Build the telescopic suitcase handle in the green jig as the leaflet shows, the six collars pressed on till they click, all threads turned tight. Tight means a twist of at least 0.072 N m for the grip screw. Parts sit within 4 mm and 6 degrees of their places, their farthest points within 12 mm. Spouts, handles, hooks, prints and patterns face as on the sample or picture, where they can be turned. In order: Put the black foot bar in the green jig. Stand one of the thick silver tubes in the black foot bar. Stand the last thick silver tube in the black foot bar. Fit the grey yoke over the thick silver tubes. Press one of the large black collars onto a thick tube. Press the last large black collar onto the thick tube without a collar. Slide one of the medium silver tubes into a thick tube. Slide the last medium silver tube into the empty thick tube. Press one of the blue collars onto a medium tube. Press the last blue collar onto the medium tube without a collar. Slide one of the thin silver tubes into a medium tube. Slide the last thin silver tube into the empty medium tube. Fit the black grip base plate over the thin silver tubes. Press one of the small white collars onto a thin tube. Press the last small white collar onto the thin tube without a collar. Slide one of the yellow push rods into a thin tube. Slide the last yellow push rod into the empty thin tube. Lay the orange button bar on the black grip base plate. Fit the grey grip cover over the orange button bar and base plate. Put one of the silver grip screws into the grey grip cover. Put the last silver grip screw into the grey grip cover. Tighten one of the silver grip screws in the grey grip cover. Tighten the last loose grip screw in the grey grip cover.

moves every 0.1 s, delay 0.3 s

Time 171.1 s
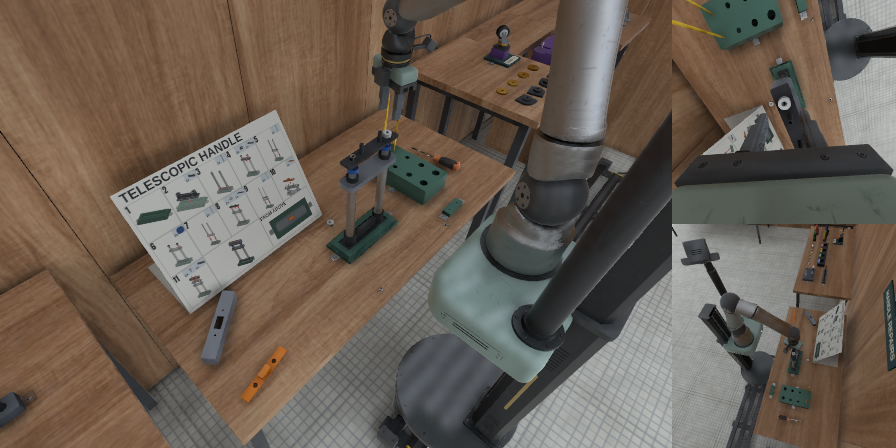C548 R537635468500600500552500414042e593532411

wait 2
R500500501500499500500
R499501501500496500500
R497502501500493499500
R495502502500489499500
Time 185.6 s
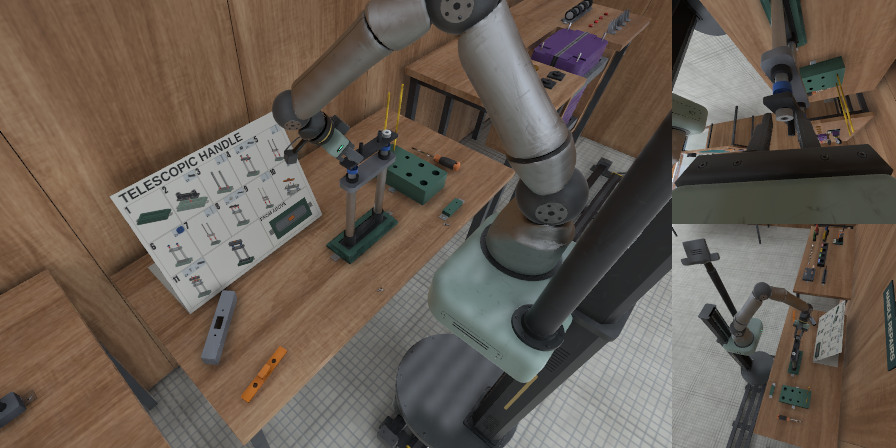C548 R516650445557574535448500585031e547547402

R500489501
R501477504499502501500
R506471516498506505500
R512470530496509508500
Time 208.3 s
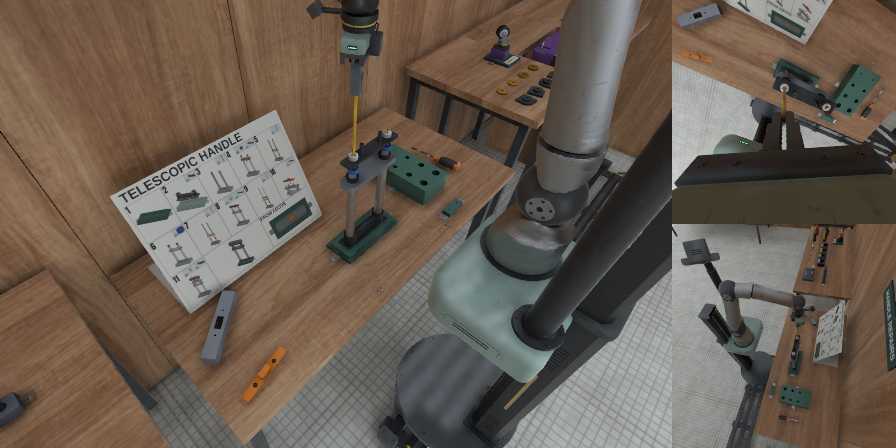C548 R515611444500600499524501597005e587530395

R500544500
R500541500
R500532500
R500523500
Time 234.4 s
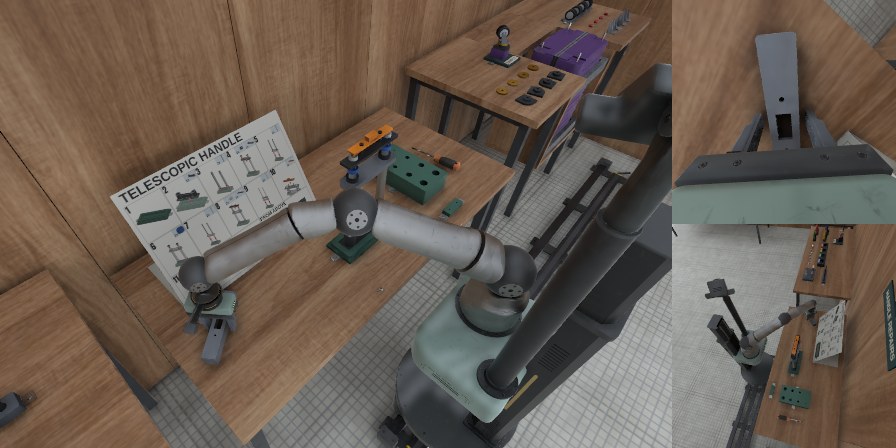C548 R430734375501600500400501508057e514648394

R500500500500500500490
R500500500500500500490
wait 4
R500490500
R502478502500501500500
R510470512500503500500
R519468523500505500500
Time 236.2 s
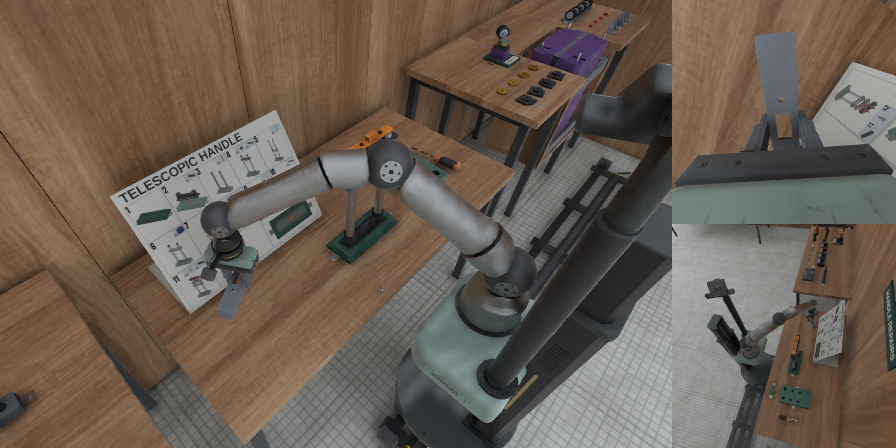C548 R445708393500600500402500521035e531623405

R525467531500506500500
R525467531500506500500
R525467531500506499500
R525466531500506499500
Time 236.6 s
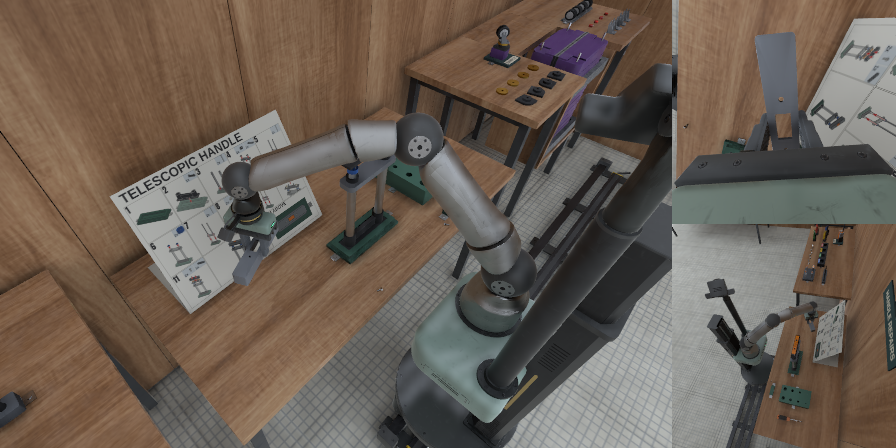C548 R456693407500600500405500530035e544612410

R525466531500506500500
R525466531500506500500
R525467531500507500500
R526467531500507500500
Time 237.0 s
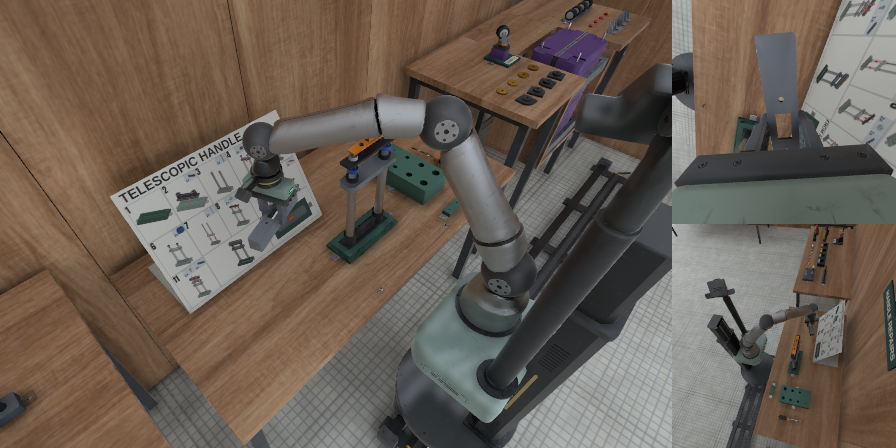C548 R467678421500600500408500539035e556604411

R527467531500506499500
R528467530500506499500
R530468527500506500500
R534469524500506500500
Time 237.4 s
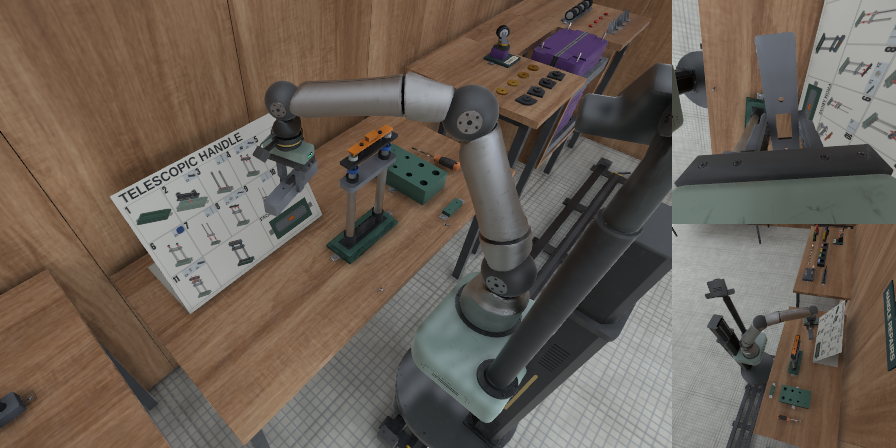C548 R479663435500600500412500548035e566599411

R537471520500507500500
R540473517500507499500
R543475513500506499500
R545477512500506500500
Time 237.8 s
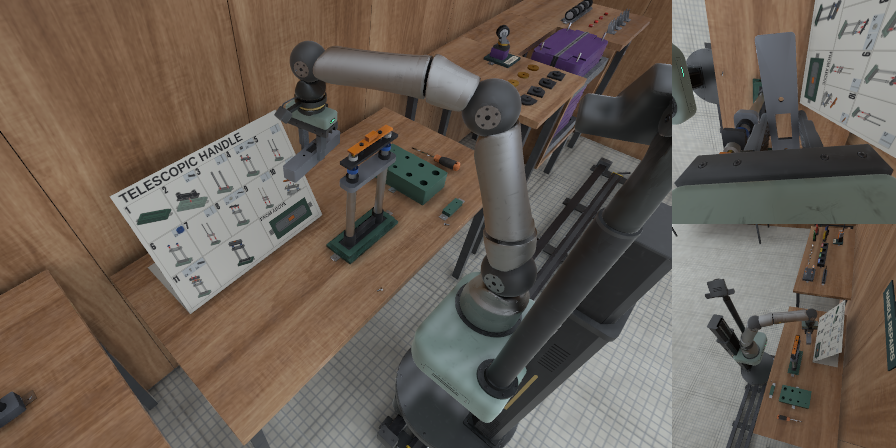C548 R492649447500600499417500556035e574596409

R545478509500506500500
R541480508500506499500
R530490506500504499500
R520499504500503500500
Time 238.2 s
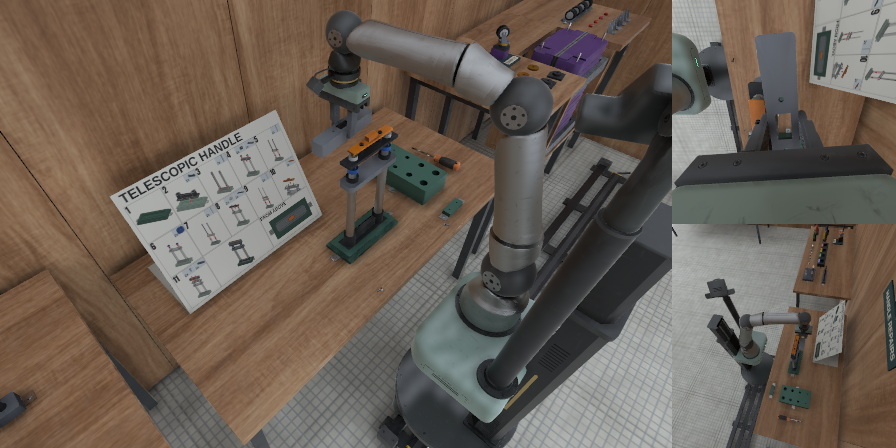C548 R513637454499600499424500565035e587590400

R509502502
hold
hold
hold
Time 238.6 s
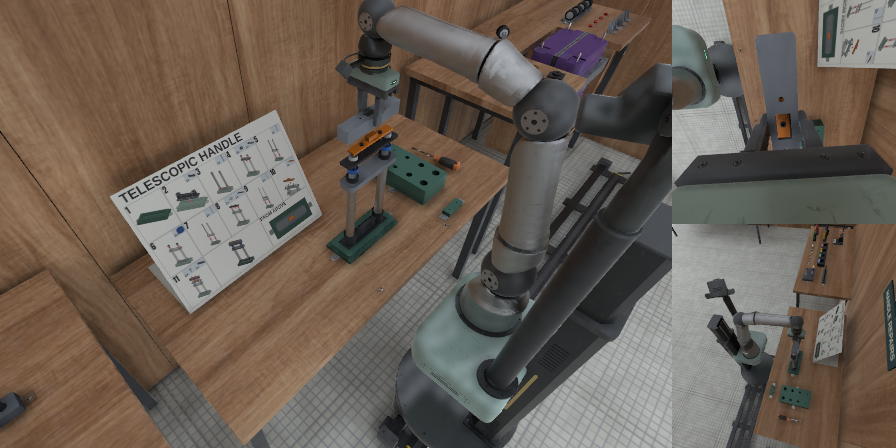C548 R525633456500600499427500569035e591589396

R499508499
R498515499
R499518500
R500517500
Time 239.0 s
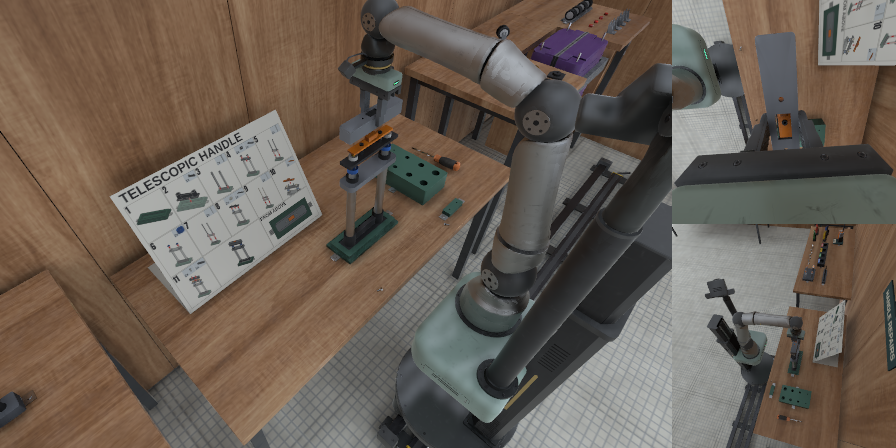C548 R525633456500600499428500569035e591589396

R500516500
R500515500
R500512500
R500509500
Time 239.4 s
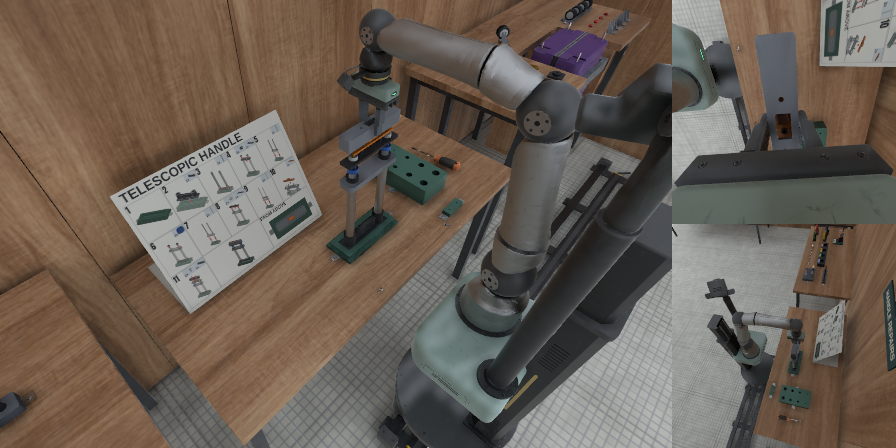C548 R525641456500600499428500569035e592589395

hold
R500501500
hold
hold
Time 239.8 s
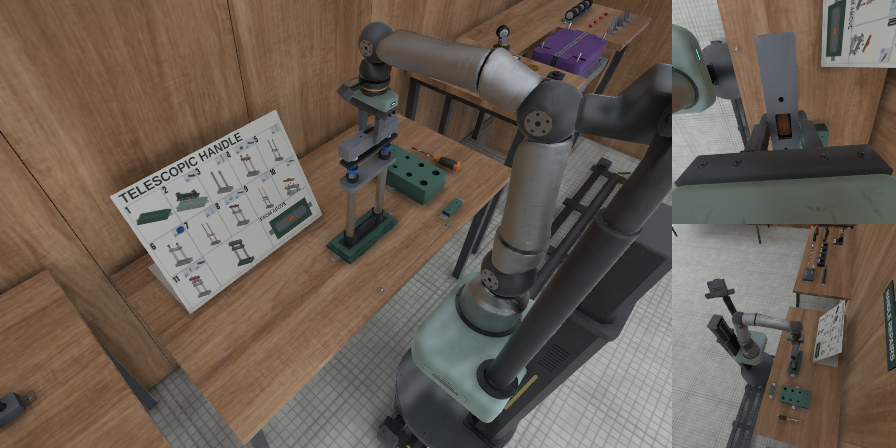C548 R525646456500600499428500569035e592589395

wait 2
R501500500
R501501500
R501503500
R500505500
R500506499
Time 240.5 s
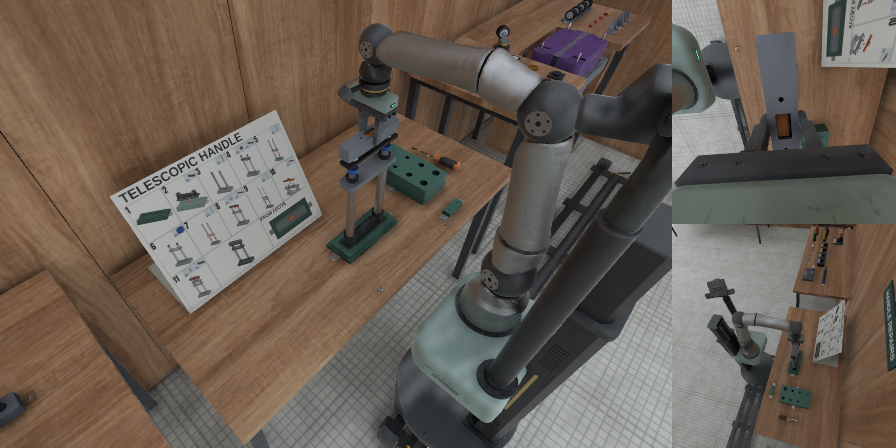C548 R525646456500600499428500569035e592589395

R500506499
R500505500
R500505501
hold
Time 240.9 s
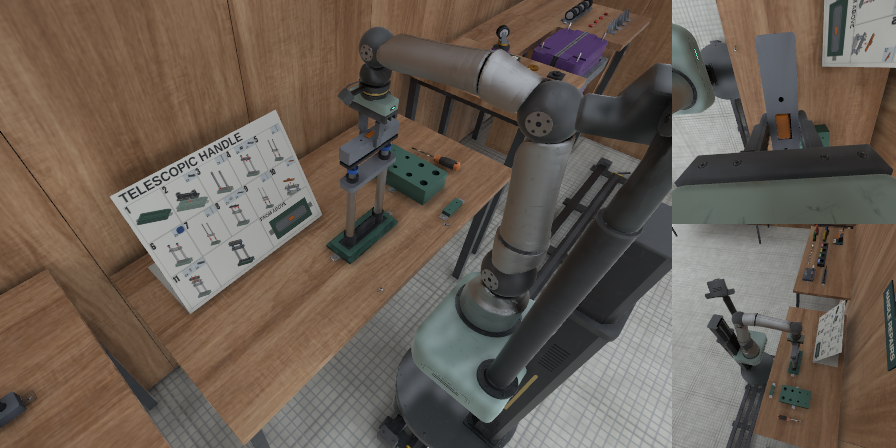C548 R525649455500600499428500569035e592589395

R500500500500500500500
hold
hold
hold
hold
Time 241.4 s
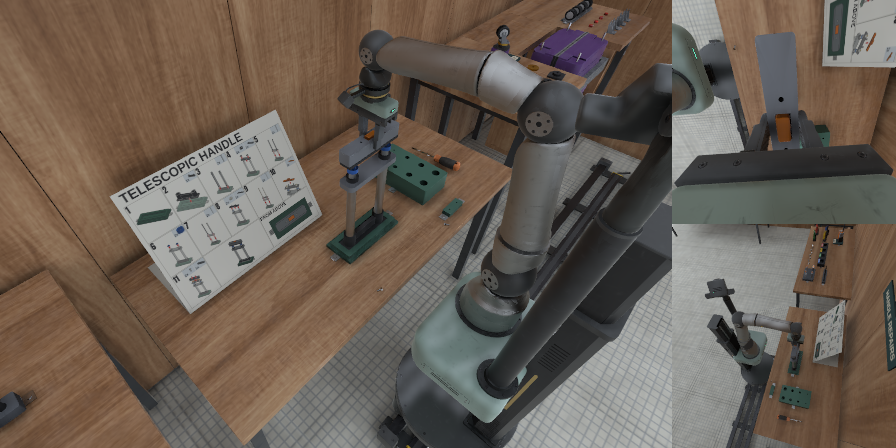C548 R525650456500600500428500569035e592589395

hold
R500500500500500500510
R500500500500500500509
hold
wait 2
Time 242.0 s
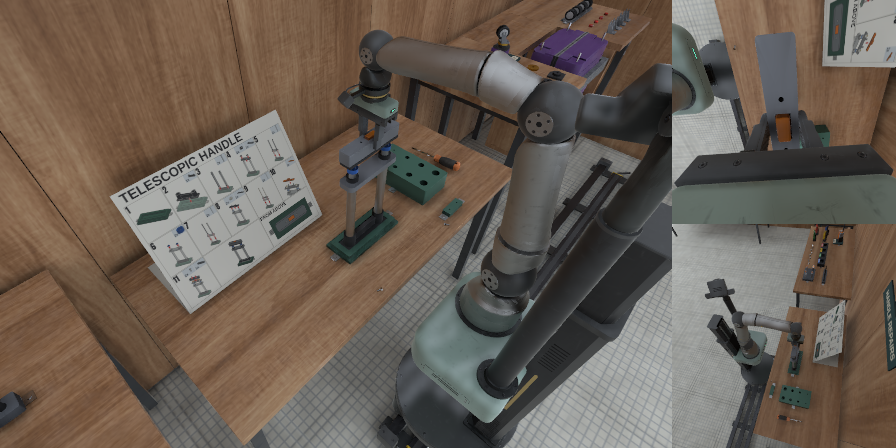C548 R525650456500600500428500569044e592589395

hold
R500489500
R500477498
R502469488500501500500
R505467476501502499500
R508468464501504499500
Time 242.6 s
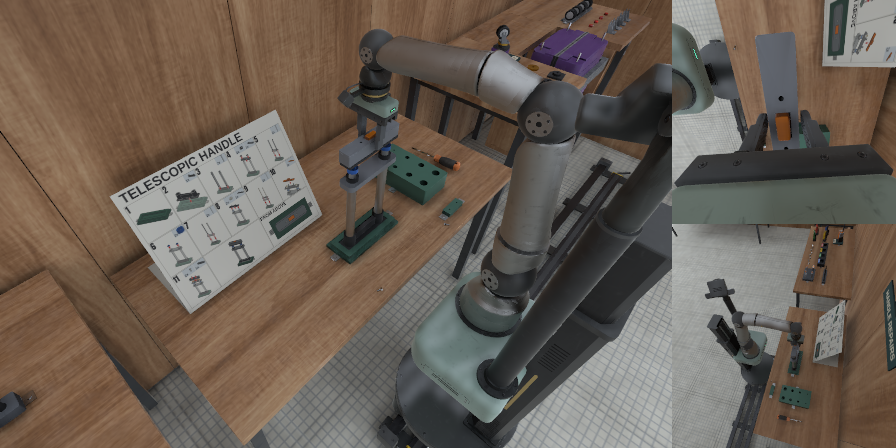C548 R525648456500600500428500569044e592589395

R509475457501505498500
R510491454501506498500
R510509456501507498500
R508529467501507498500
